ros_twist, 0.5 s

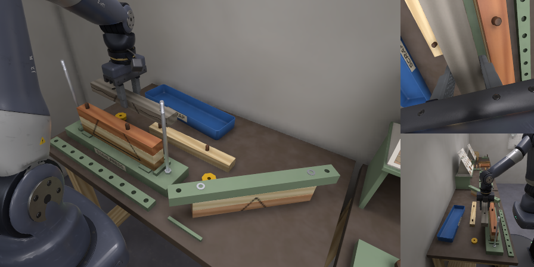R 430 170 974, 0 0 -100, -100 0 0, 40. Base. Camera 26 -363 1363, 64 45 -62, 58 -81 2

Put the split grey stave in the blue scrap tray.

twist: {linear: {x: 0.262, y: -0.022, z: -0.095}, angular: {x: 0.00, y: 0.00, z: -0.10}}
gripper: {position: 0.030}
cmd_vel: {linear: {x: 0.000, y: 0.000}, angular: {z: 0.000}}
